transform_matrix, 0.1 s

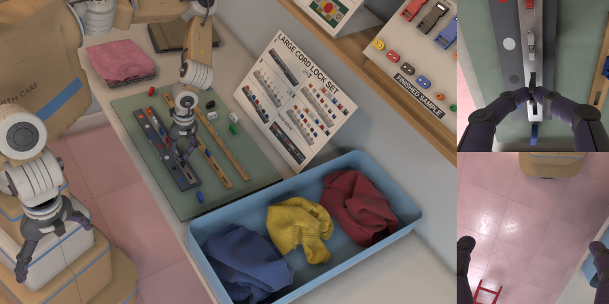R 388 -130 350, 0 0 -100, 0 100 0, 126, tips 0 -74 146, 0 74 147. L 253 391 65, 12 -7 -99, 34 94 -3, 0, tips 0 7 145, 0 -8 146. Base. Camera 812 -316 1153, -33 57 -75, 77 63 14
right matrix: -1.000 0.000 -0.002 0.388 0.000 1.000 -0.002 -0.130 0.002 -0.002 -1.000 0.350; gripper: 0.126; thumb: 0.000 -0.074 0.146; index: 0.000 0.074 0.147
left matrix: -0.933 0.339 0.122 0.253 0.332 0.940 -0.075 0.391 -0.140 -0.030 -0.990 0.065; gripper: 0.000; thumb: 0.000 0.007 0.145; index: 0.000 -0.008 0.146
base: 0.000 0.000 0.000

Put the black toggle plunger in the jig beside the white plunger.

right matrix: -1.000 0.000 -0.001 0.388 0.000 1.000 -0.001 -0.130 0.001 -0.001 -1.000 0.350
left matrix: -0.934 0.339 0.113 0.253 0.330 0.940 -0.090 0.391 -0.137 -0.046 -0.990 0.059; thumb: 0.000 0.000 0.142; index: 0.000 0.003 0.141
